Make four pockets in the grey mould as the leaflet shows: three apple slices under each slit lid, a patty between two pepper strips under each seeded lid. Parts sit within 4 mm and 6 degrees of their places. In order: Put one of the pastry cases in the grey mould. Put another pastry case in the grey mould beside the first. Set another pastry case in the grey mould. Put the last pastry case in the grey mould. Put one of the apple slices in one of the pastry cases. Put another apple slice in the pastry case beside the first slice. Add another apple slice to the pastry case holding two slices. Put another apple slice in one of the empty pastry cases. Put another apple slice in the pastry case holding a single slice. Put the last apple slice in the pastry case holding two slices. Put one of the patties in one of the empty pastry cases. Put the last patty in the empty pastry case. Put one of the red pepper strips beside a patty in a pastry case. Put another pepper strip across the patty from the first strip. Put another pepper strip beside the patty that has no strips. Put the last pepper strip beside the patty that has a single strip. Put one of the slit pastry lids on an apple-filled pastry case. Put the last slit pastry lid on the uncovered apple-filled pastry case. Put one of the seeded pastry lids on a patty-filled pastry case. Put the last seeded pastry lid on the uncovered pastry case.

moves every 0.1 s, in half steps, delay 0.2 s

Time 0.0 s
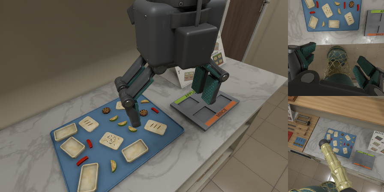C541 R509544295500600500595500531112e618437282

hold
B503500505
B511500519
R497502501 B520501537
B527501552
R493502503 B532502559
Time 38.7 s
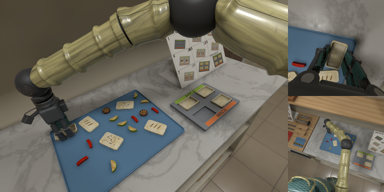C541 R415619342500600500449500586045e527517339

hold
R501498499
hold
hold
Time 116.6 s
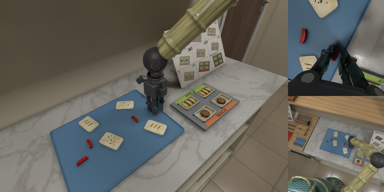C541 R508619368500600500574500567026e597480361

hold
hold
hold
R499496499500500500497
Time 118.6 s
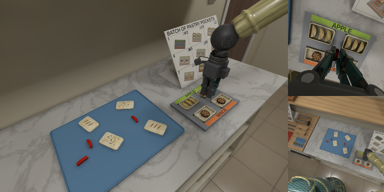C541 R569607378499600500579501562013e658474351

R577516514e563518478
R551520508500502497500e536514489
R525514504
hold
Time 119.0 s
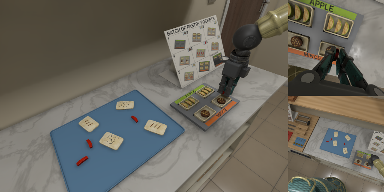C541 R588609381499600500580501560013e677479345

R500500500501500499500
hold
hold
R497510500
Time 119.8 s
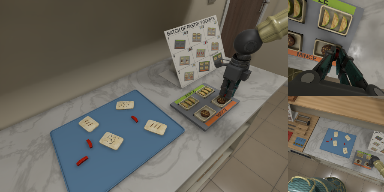C541 R590614381500600500580500560013e678481346

hold
R499500499
hold
R499500499500500500514
hold
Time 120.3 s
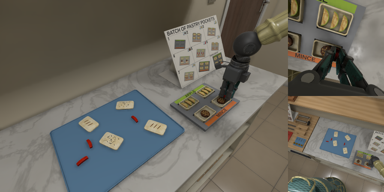C541 R590615381500600500580500560013e677481347

hold
hold
R500496500
R500484500
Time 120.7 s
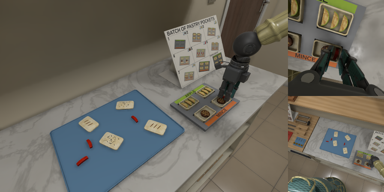C541 R590615381500600500580500560027e677481347

R493470498e509492489
R465468491e483486499
R433474483e446478514
R402486478e412472528
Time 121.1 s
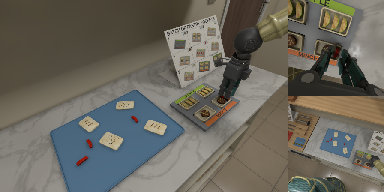C541 R589611381500600500580500560027e678480346

R385492475e391474534
R380496472500498500500e381478533
R378498470e383484528
R377500472e386490523
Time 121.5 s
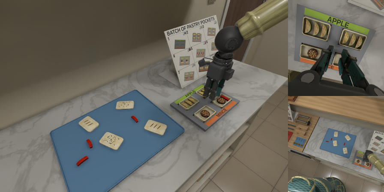C541 R568608376501600500580499560027e660474351

R377500472e386494517
R380500472e388498513
R380498472500498503500e389500509
R378498473e391504505
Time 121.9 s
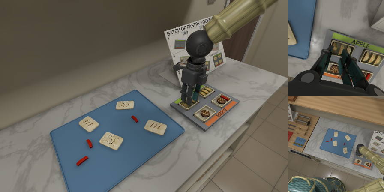C541 R541608370501600500580499560027e634472356

R377500472e392508501
R377500472e394512499
R378500473e397516497
R382502475499498501500e401520492
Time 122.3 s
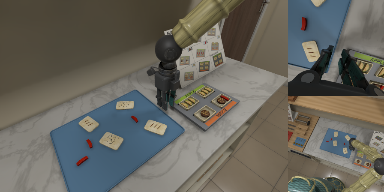C541 R515608364501600500579499561027e609472357

R392508476e408524491
R416512482e427522494
R443516487e448518496
R472512493e475512499
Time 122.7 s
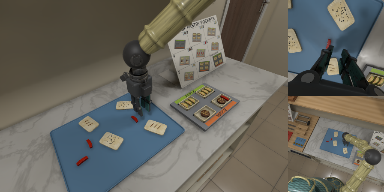C541 R491609358501600500579499562027e587476355

hold
hold
R500498500501500501500
hold
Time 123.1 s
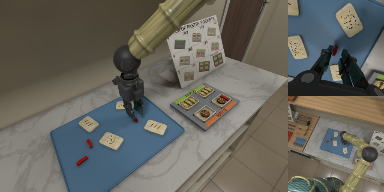C541 R486612357501600500579500562027e580479355

R500502500
R499518499
R496532496500502500500
R494534497
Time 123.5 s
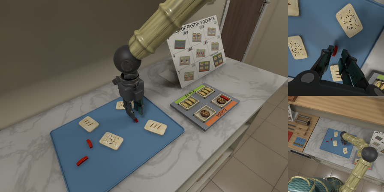C541 R485612357500600500579500562027e580479354

R499526499
R501516499
R500508500
hold
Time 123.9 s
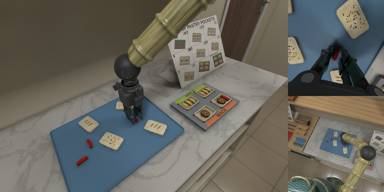C541 R485619357500600500579500561027e576482355

hold
hold
R501500499500500500484
hold
hold
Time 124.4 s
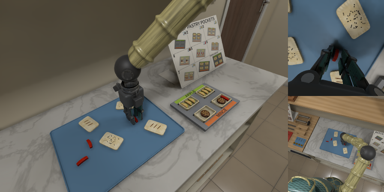C541 R485619357500600500579500561027e575482355

hold
R500496500e507502505
R500478500e513494502
R506458500e523480495
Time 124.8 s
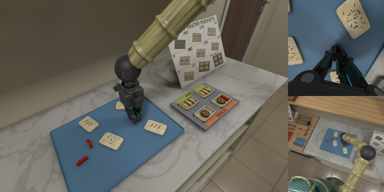C541 R485619357500600500579500561013e575482355

R528448504e544468495
R558452507e568466500
R591466517e589466506
R617482521e603472506
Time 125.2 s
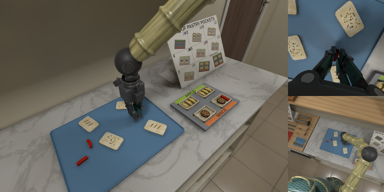C541 R487612357500600500579500561013e581478354

R625492521e610478505
R626498520500502500500e612484504
R626500520e612488501
R628500522e612492498
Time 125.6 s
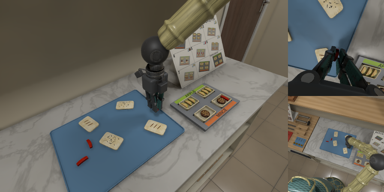C541 R510607361500600500579500561013e603472355

R628500522e615496493
R626502520e617502489
R626502520e621506484
R626500523e620510480
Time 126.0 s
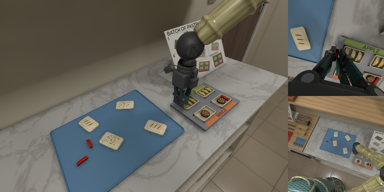C541 R538607366499600500580501560013e628470355

R622504521500502497500e616514476
R615510520e606518474
R589516514e577518481
R559518511e546516491
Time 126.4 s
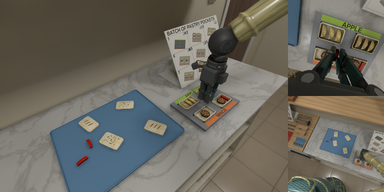C541 R565607370499600500580501560013e655472351

R528514507
hold
hold
hold
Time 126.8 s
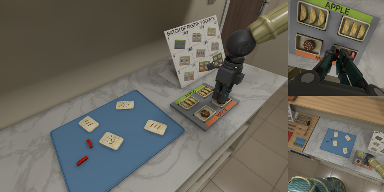C541 R578611373499600500580501560013e668476348

R501510499
R501522499
R499522499
R499512499
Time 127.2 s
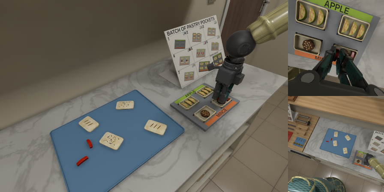C541 R579612373500600500580500560013e667476348

R499504499
hold
R500500500
hold
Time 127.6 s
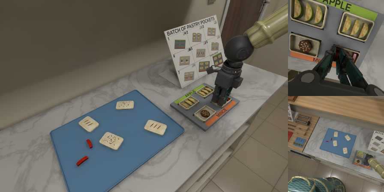C541 R579615372500600500580500560013e665476350

R500500500500500500514
hold
hold
hold
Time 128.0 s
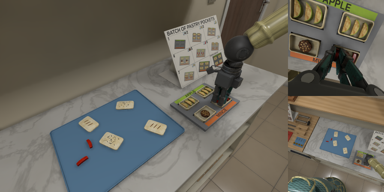C541 R579615373500600500580500560014e665476350

R499496499
R499484499
R494470497e509492489
R467468487e482486498
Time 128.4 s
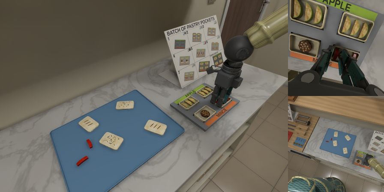C541 R579615373500600500580500560027e665476350

R430474477500502500500e440478508
R398486468e401474519
R381494462500502500500e380476523
R376496459500504500500e372482519
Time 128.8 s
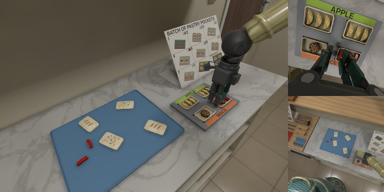C541 R572609370500600500581500559027e660473349

R376498459e375488514
R376500459499502501500e376492510
R374500460500504503500e379496504
R374500460e384502500
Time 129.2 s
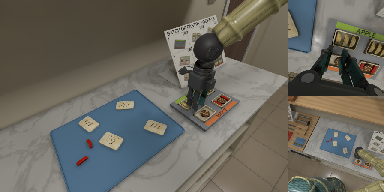C541 R546608362501600501582499557027e633468353

R374500460499502501500e386506496
R374498460499502501500e387508492
R374498460500504503500e392512488
R374500460e395516485
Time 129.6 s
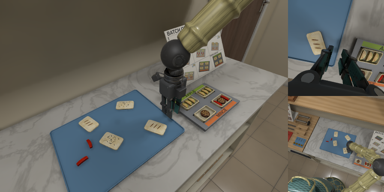C541 R519608353501600500583499556027e606468353

R374500460500502503500e396520484
R374498460500504503500e398522480
R373498461e399526475
R376500462500502503500e402530473
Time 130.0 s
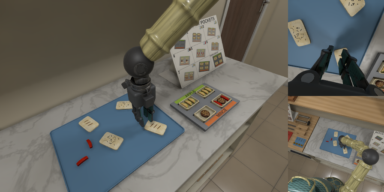C541 R492608344501600500584499554027e582471350

R376500462499504501500e405534470
R380502463e407538469
R388506466501502501500e415538469
R412514472e430536474
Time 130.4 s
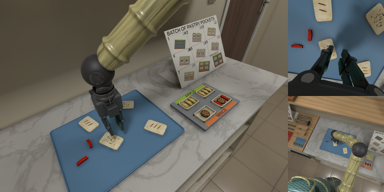C541 R465608336501600500586499552027e560478344

R440518482500502503500
R471512494
hold
hold
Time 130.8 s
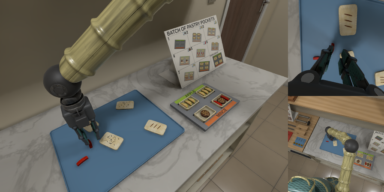C541 R446611329501600500586499551027e545486338

R500498500501500501500
R499502499
R494518497500492500500
R492532497500484500500
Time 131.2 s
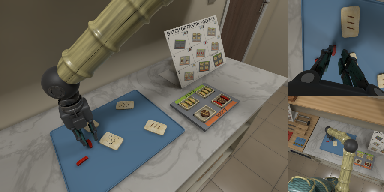C541 R445612329500600500586500550027e544486338

R493534498500488500500
R496524498500494500500
R500514497
R501508499
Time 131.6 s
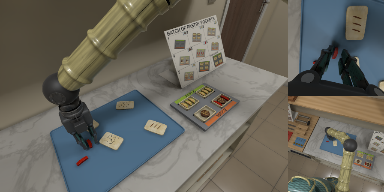C541 R443617329500600500582500557027e542490338

R500504500
hold
hold
hold
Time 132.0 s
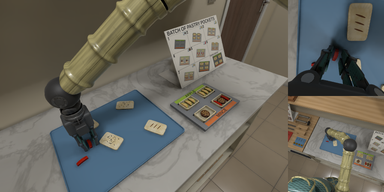C541 R443619329500600500582500558027e541491338

R500500500500500500484
hold
hold
hold
R500488500e506496503
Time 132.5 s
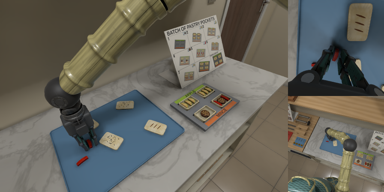C541 R443619329500600500582500558014e541491338

R500468500e513486502
R514452503e527470503
R539448508e545458508
R567458517e564454517
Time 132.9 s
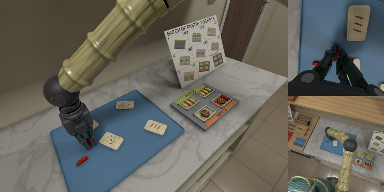C541 R443616329500600500582500558013e542490339

R595474527500500500500e580454525
R610488532e588458531
R615496531e589464530
R615500531e589468527
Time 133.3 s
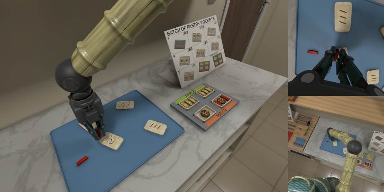C541 R457608333500600500582500558013e555480342

R615500531e589472524
R616500532500498497500e592474521
R616500532e595478519
R615500531e597480517
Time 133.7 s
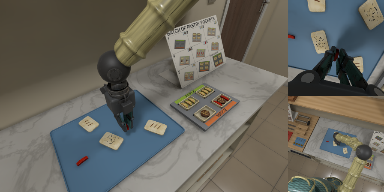C541 R481607339499600500582500558013e574473348

R615500531e598482516
R613500532e600486512
R613500532500498500500e604488508
R616500532e607492505
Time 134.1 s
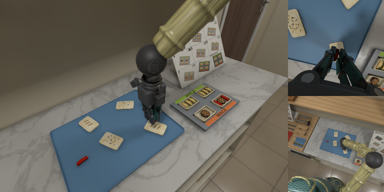C541 R506607346500600500581500558013e596468351

R616498532e607494502
R613500532500500497500e608500499
R613500532e611504494
R613502532e611508491
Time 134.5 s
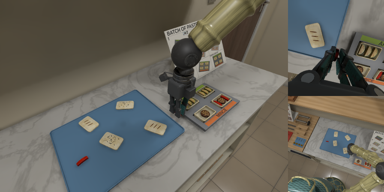C541 R531607353499600500581501559013e620466353

R609506531e607512489
R592512527500498497500e585514490
R567518520e554514494
R538516512e526508498
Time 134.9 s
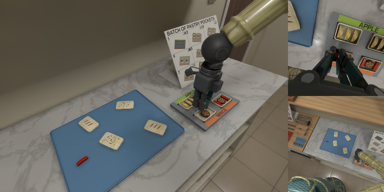C541 R556608360499600500581501559013e645469351

R513508505e506502500
hold
hold
R500500500
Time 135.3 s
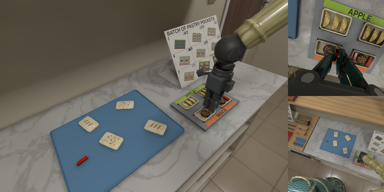C541 R565611362499600500580501560013e653471351

hold
R500506500
R500516500
R500520500
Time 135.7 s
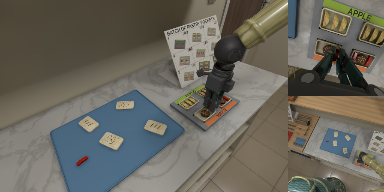C541 R565611362500600500580500560013e653471351

R500518500
R501510499
hold
hold
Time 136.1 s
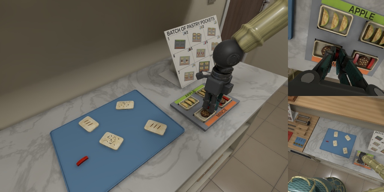C541 R565615363500600500580500560013e650472352

hold
hold
R500500500500500500514
hold
hold
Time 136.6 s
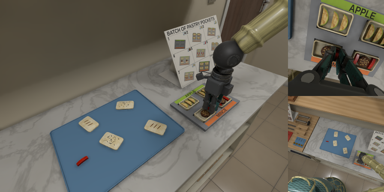C541 R566615362500600500580500560013e650472352

hold
R499492499
R499476499e516494491
R482468492500494500500e505492493
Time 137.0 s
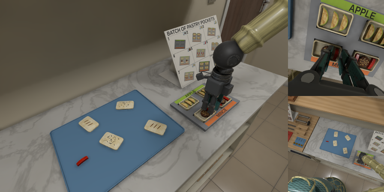C541 R566615363500600500580500560027e650472352

R453472481500484500500e472490501
R419480468501472499500e434490511
R396490460501462499500e409496518
R386496455500456500500e397502521
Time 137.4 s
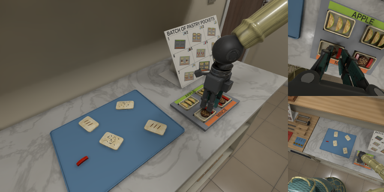C541 R561610361500600500577500564027e649470351

R385498453499454501500e394508520
R385498453499454501500e396510516
R383500455500456503500e397514512
R382500453500456503500e398520509
